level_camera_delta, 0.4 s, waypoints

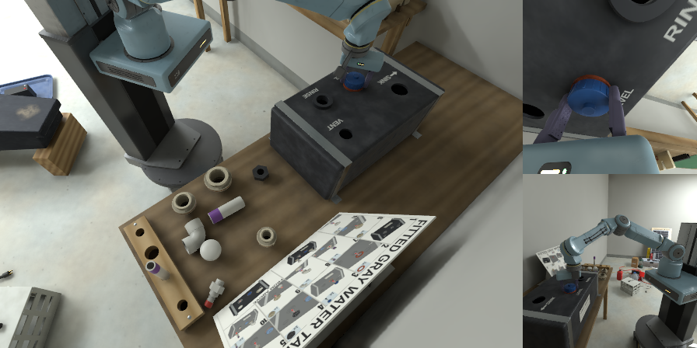R 236 542 641, 0 100 0, -95 0 31, 53. Camera 729, 0 86 51, 100 1 0

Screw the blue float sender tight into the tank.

R506499510500542500491
